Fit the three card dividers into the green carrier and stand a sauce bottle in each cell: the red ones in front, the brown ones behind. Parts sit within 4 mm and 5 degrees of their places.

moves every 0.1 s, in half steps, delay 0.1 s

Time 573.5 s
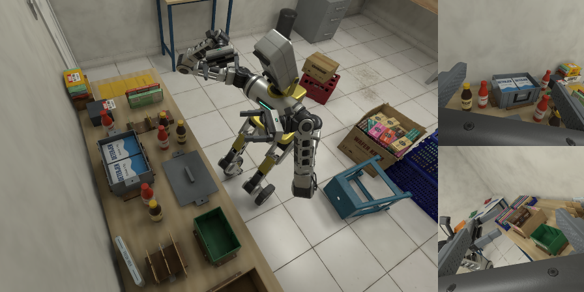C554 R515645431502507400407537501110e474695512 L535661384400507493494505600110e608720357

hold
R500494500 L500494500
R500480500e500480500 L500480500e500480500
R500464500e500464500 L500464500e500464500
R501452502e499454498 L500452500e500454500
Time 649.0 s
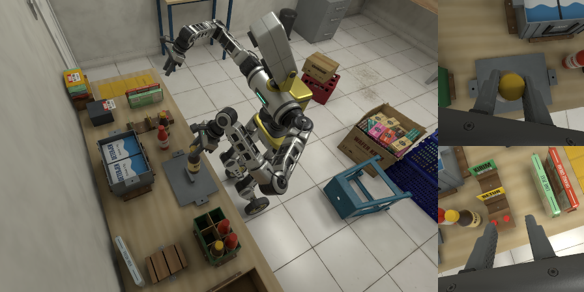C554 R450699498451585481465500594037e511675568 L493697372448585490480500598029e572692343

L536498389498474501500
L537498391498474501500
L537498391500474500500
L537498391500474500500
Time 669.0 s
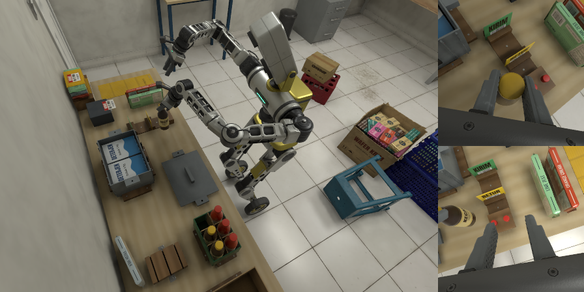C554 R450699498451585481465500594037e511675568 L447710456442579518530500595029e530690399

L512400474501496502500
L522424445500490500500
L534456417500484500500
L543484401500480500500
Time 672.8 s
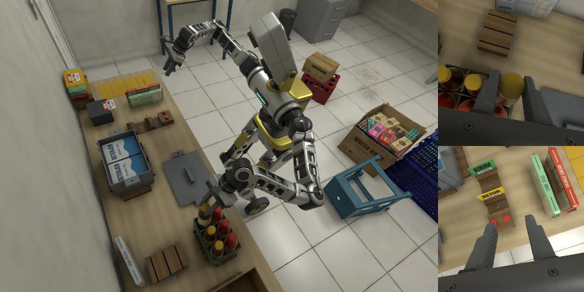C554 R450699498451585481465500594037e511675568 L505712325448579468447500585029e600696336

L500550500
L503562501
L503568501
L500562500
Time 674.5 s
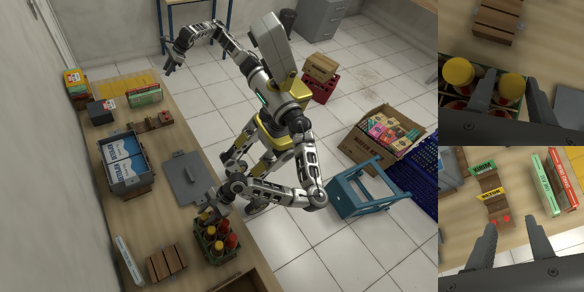C554 R450699498451585481465500594037e511675568 L506733325448579467447500585038e605701336

L500446500
L503422497
L516412486500500500532
L538416469
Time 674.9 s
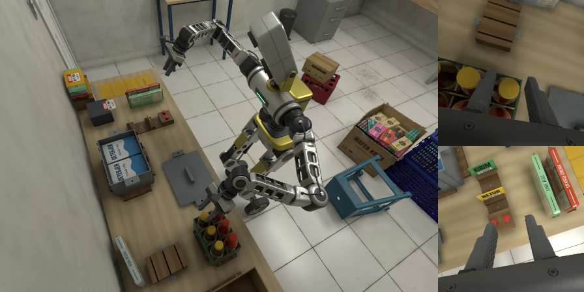C554 R450699498451585481465500594037e511675568 L507718324448579467447500585042e604697336

L559432453
L574450441
L581462436
L580466434
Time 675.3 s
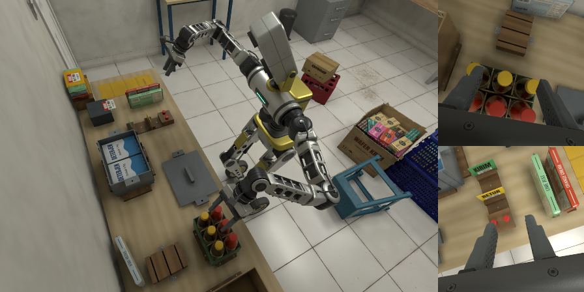C554 R450699498451585481465500594037e511675568 L521706312448579467447500585070e616692337

L579466437
L576468440
L562472449
L544480463
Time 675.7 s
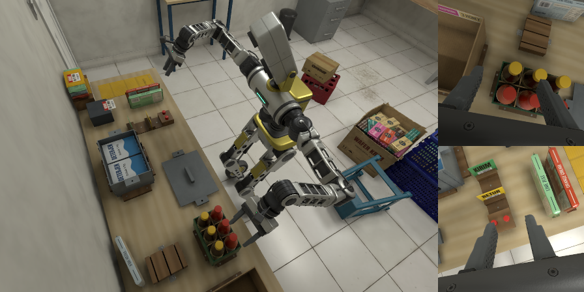C554 R450699498451585481465500594037e511675568 L537700300448579468447500585070e626689339

L524490478
L512496491
hold
hold
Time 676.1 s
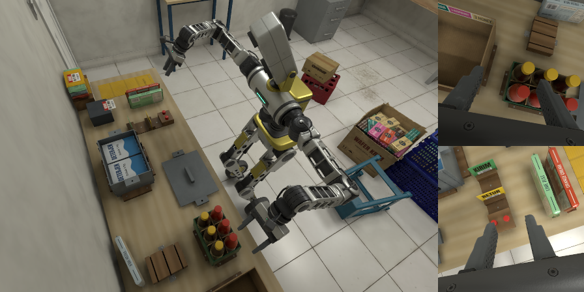C554 R450699498451585481465500594037e511675568 L541698297448579467447500585070e628688340

hold
hold
hold
hold
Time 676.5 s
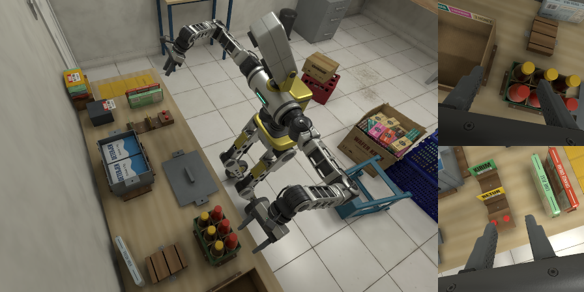C554 R450699498451585481465500594037e511675568 L540698297448579467447500585070e628688340

hold
hold
hold
hold
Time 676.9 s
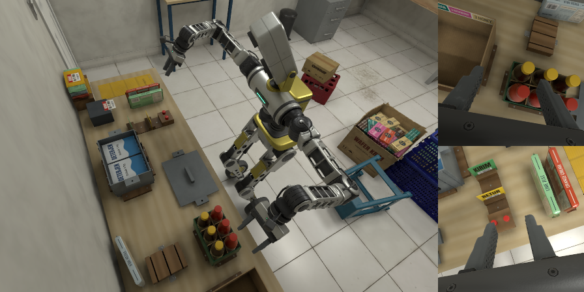C554 R450699498451585481465500594037e511675568 L540698297448579467447500585070e628688340

done
